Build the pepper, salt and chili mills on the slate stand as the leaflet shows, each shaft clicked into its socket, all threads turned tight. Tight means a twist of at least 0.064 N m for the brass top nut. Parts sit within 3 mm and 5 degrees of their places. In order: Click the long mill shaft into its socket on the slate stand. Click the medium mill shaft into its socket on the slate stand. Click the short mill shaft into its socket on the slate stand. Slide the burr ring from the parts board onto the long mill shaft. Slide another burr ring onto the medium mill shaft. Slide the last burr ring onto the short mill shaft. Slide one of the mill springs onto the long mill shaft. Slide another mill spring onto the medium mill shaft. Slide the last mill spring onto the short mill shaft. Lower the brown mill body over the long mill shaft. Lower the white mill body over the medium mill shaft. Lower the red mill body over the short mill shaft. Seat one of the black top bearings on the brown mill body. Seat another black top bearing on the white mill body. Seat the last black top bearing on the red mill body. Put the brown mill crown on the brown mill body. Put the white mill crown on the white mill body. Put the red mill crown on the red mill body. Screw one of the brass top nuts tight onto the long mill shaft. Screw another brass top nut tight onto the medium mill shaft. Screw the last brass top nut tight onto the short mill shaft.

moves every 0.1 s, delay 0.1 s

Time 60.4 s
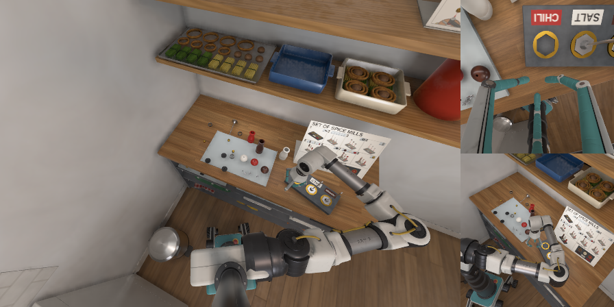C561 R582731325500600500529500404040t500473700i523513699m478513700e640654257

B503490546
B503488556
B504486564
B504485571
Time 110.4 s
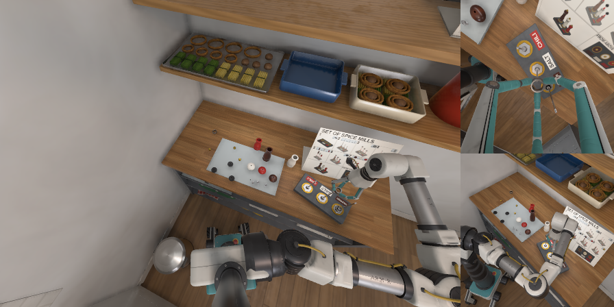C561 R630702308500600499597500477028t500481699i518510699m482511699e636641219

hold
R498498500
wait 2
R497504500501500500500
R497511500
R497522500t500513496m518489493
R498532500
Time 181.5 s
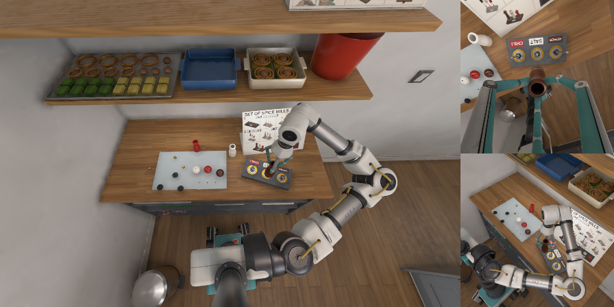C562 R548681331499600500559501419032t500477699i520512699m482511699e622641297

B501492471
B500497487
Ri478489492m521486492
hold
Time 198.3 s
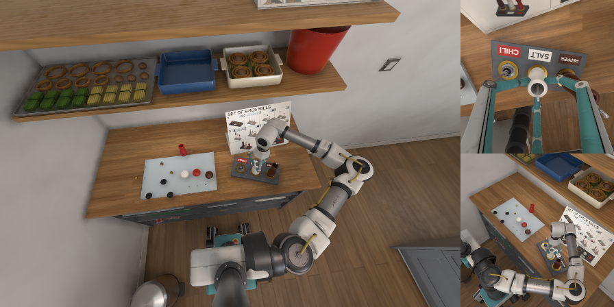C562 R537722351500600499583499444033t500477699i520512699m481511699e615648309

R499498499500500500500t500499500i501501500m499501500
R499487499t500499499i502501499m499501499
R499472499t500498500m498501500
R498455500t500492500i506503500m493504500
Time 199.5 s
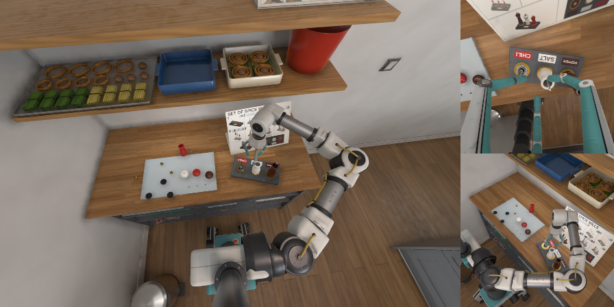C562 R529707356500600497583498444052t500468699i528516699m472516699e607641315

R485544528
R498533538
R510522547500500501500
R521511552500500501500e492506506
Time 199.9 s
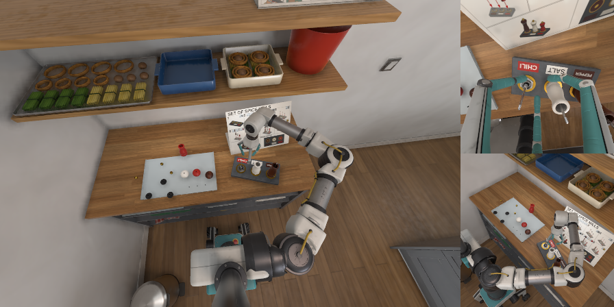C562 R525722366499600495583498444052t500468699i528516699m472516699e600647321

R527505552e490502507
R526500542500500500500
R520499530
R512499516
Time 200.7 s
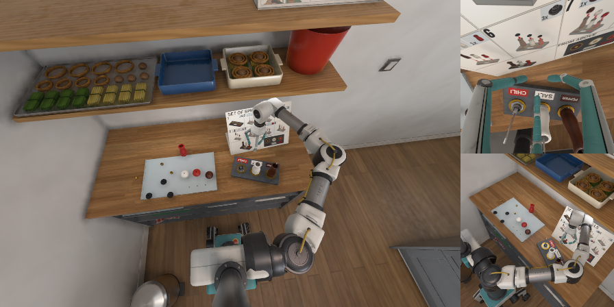C562 R536725386498600494583498445052t500468699i528516699m472516699e596650324

hold
B499501503
B498506514
B495513529
B492520543
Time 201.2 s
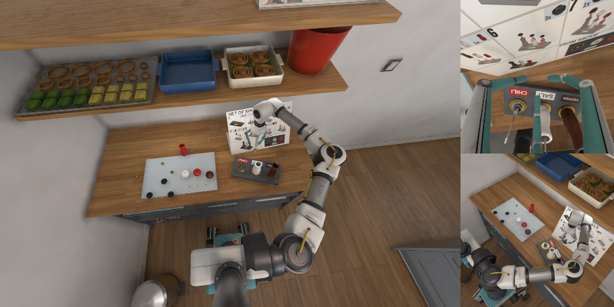C562 R535725386498600494583498444052t500468699i528516699m472516699e594649325

B490526556
B488530566
B487533573
B486533576
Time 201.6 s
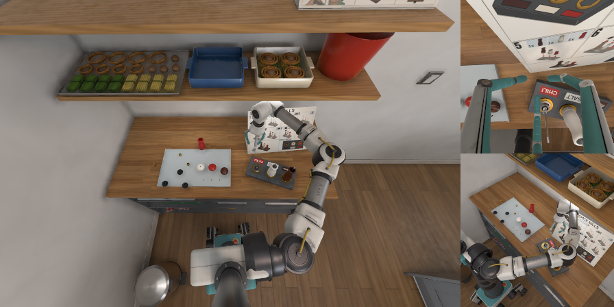C562 R533725386498600494583498444052t500468699i528516699m472516699e593649324

B486533576
B486531573
B488529566
B490524556
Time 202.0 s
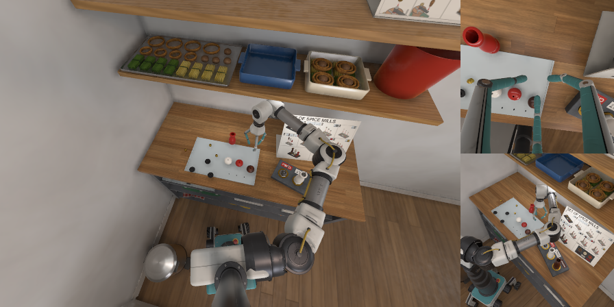C562 R535724386499600494583498445052t500468699i528516699m472516699e596649324

B492519543
B495512529
B498506513
hold
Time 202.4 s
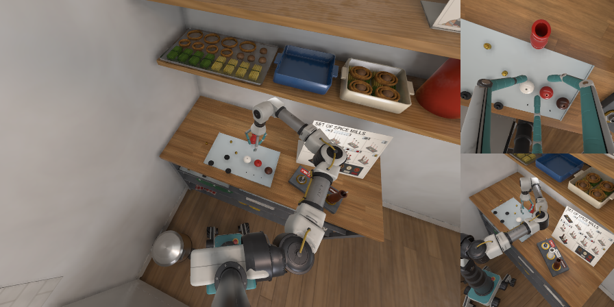C562 R538724387499600494583498444052t500468699i528516699m472516699e599650324

hold
hold
hold
hold
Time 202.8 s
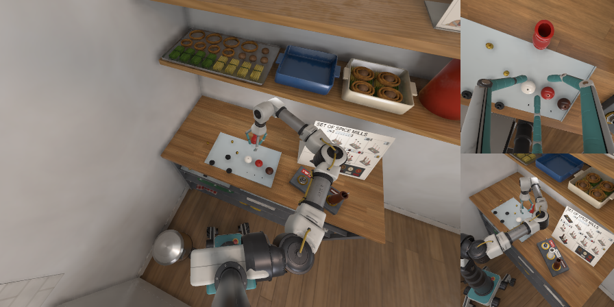C562 R537725387498600494583498444052t500468699i528516699m472516699e597650324

R501501509
R506502521
R510498536
R511492546
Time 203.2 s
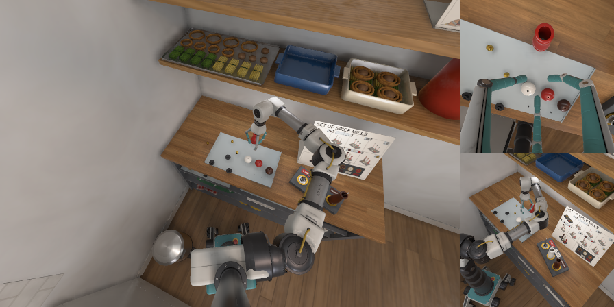C562 R537725389499600494583498444052t500468699i528516699m472516699e595650325

R509490553
R507492554
R504498546
R502503534
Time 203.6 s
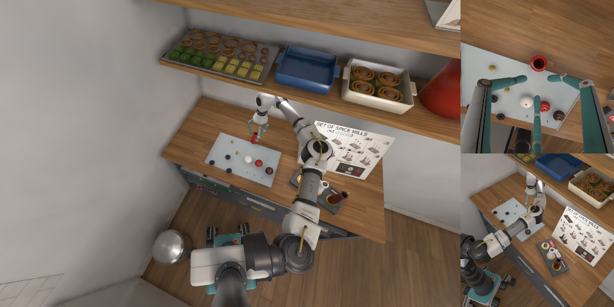C562 R540723404498600494583498444052t500468699i528516699m472516699e583650331

R501504518
hold
R500499501
hold
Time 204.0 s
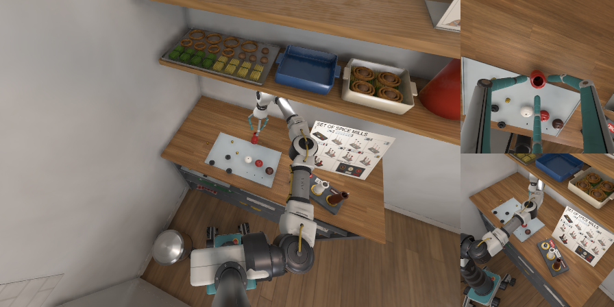C562 R542724415498600494583498444052t500468699i528516699m472516699e573651334

hold
hold
hold
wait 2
R500506497m501500500
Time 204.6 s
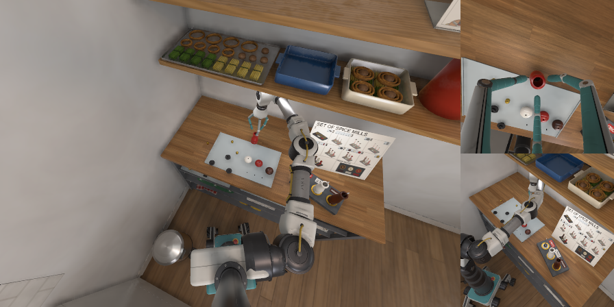C562 R542724415499600494583498444052t500468699i528516699m472516699e573651335

R501515496499500501500m500500501
R501523494m500500501
R500526493m499500500
R498522493m500500499
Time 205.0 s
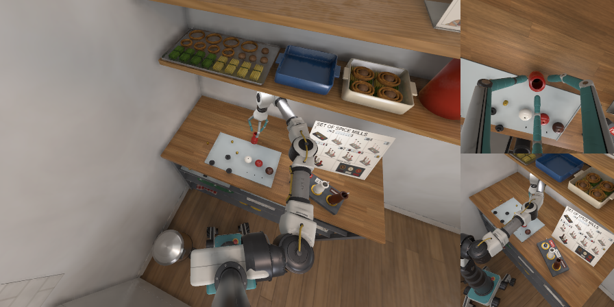C562 R542730415498600493583498444052t500468699i528516699m472516700e573653334

R498516495
R498509496
hold
hold
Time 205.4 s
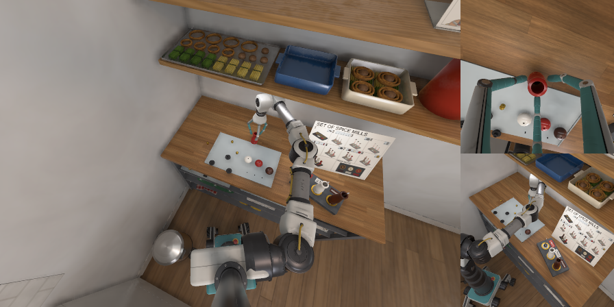C562 R542735413498600493583498445052t500468699i528516699m472516699e575657334

hold
hold
hold
hold
R500498498
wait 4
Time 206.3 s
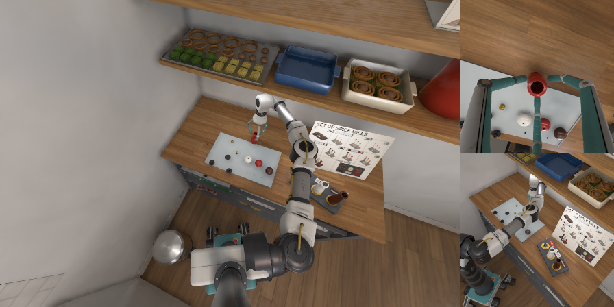C562 R542736413498600493583498444052t500468699i528516699m472516699e575657334

Rt500504500i496498500m504498500
hold
Rt500504500i496498500m504498500
Rt500504500i497498500m503498500
Rt500504500i497498500m503498500
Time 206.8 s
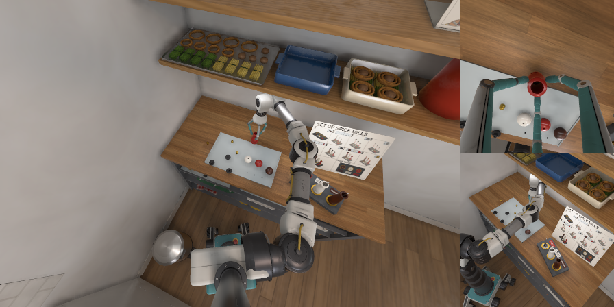C562 R542736413498600493583498444044t500472699i524514699m476514699e575657334

Rt500504500i497498500m503498500
Rt500504500i497498500m503498500
Rt500504500i497498500m503498500
Rt500499500i501500500m503498500
Rt500501500i499499500m501500500
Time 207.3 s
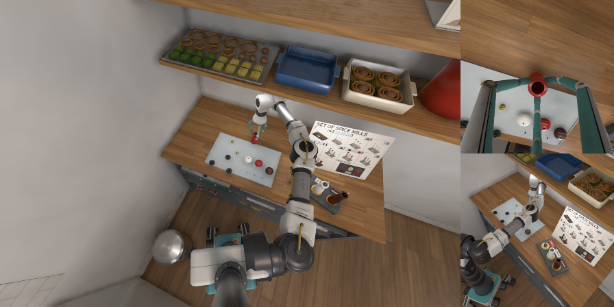C562 R542736413498600493583498444034t500477699i521512699m480512699e575657334

Rt500507498i491495498m507496498
Rt500513496i485491495m514492495
Ri485491495m514491495
Rt500510497
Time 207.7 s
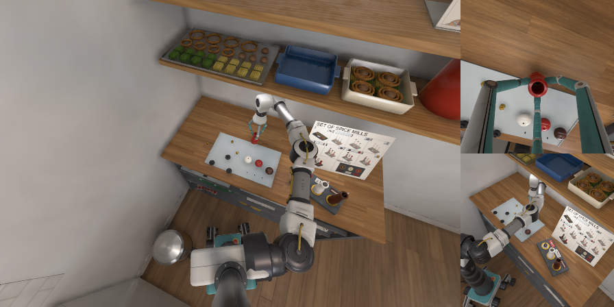C562 R542736413498600493583498445032t500479699i520512699m481511699e575657334

hold
hold
R499489497
R499479495
R497474485501500499500
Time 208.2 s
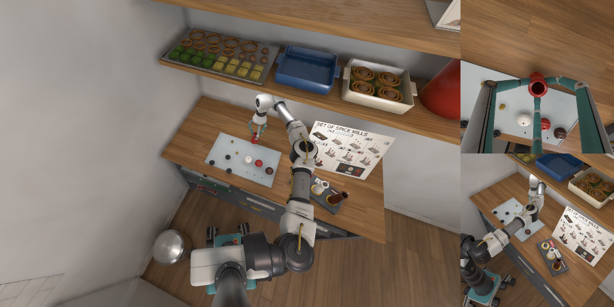C562 R542735413498600493583498445031t500479698i519512699m481511699e575657334

R495476472502500499500
R496483454503500498500
R498487442503500499500t500511497i484490494m516491494
R502490433503500499500t500513496i482489493m519490493
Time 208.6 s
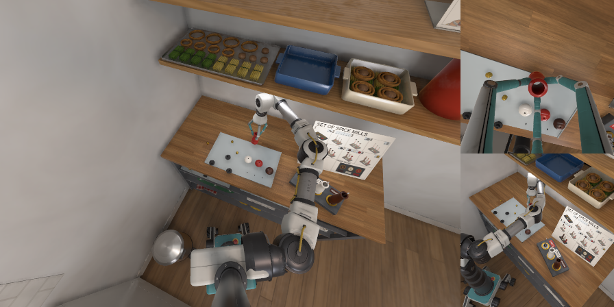C562 R541729408499600495583498444031t500479698i519512699m481511699e585652330

R507490431503500499500t500515496i480488493m520489493e554493466
R512488431502500499500e550492464
R517486433502500499500e548492462
R523483436502500499500e546494459
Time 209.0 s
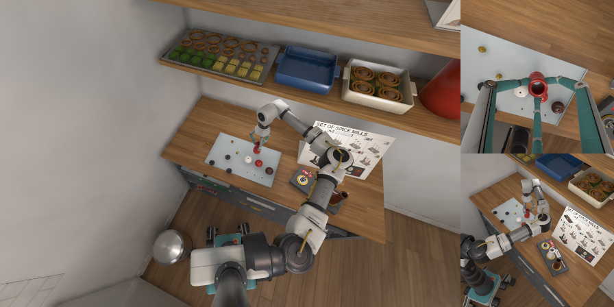C562 R543725384501600500583500444030t500479698i519512699m482511699e604649319

R527482438502500499500e544495456
R531477442501500499500
R534474444501500499500
R537473448501500499500
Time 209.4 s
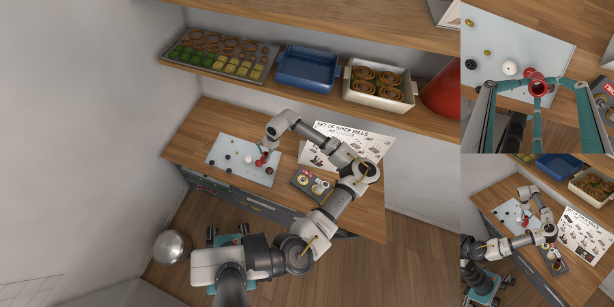C562 R550719365502600504583501444030t500479698i519512699m482511699e619646303

R540471453502500498500
R544468458502500498500
R547465464502500498500
R550464471502500499500
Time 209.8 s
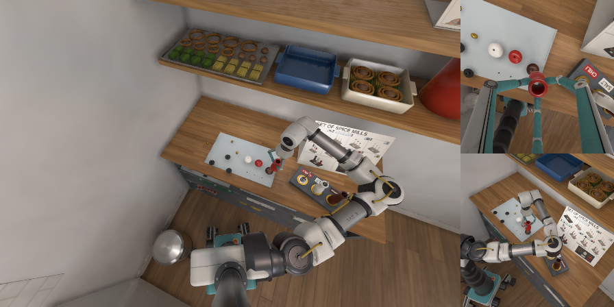C562 R565709348503600507583501444030t500479698i519512699m482511699e630647286

R552463478502500499500
R555465484502500498500
R558468488502501498500
R559475490502501498500
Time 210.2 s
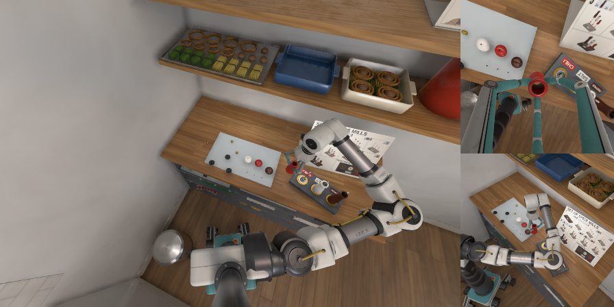C562 R583697340504599510583502445030t500479698i519512699m482511699e637649269

R557482490
R548491490501500499500
R536496492
R520501494
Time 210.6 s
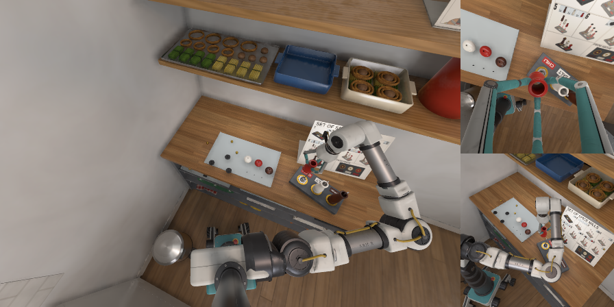C561 R602691337505599512583503444030t500479698i519512699m482511699e640652257

R508503497
R501504499t500511497i483491494m517490494
R498504499500500499500t500509498i486492495m514492495
R498503499
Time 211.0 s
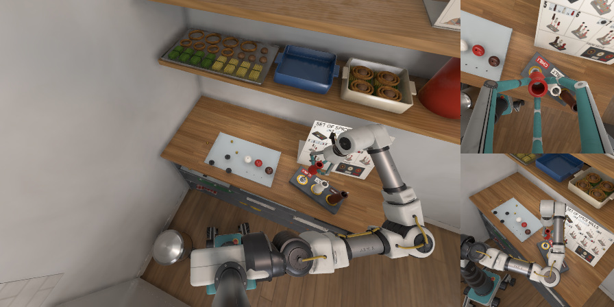C561 R608692336505599512583502444031t500479698i519512699m482511699e640653253

hold
R499501499
hold
hold
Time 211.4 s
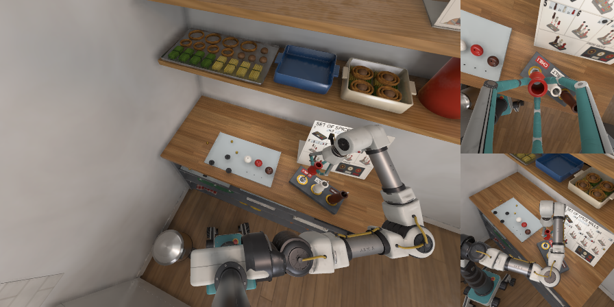C561 R608693336506599512583502444031t500478699i519512699m481511699e640653253

hold
hold
R498503500
R498509501500500501500
R498517501
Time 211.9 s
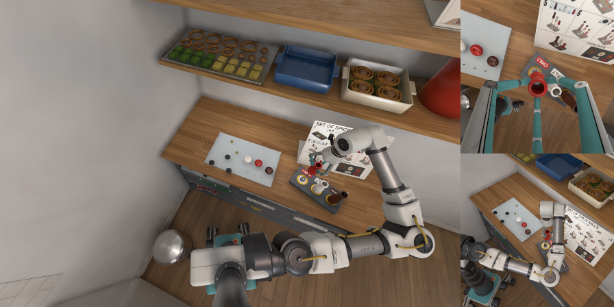C561 R608694336506599512583502444031t500478699i519512699m481511699e640653253

R498524500
R499535499
R499544498
R499551499
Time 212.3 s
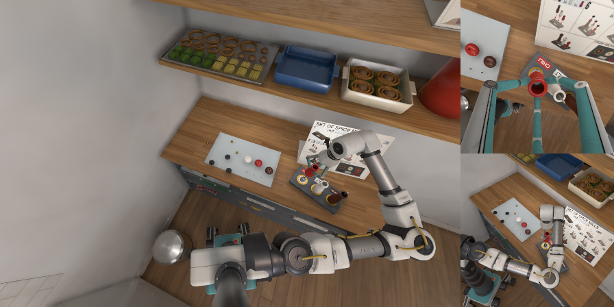C561 R607702336505599512583503444031t500478699i519512699m482511699e640654251

R499552499500500500500t499511497i485492495m515492495
R499546499t499512496i483491494m517491494
R499537499t499514496i481489493m519489493
R499525499t499515496i480489493m520489493
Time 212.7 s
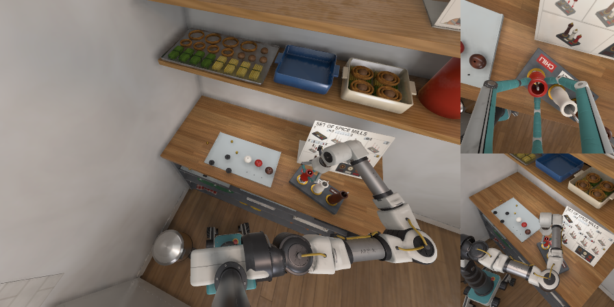C561 R607721336505599511583502444031t500479698i519512699m482511699e640655248

R499516498t499512497i483490494m517490494
R499507499t499509498i486492496m514492496
Rt499509498
hold
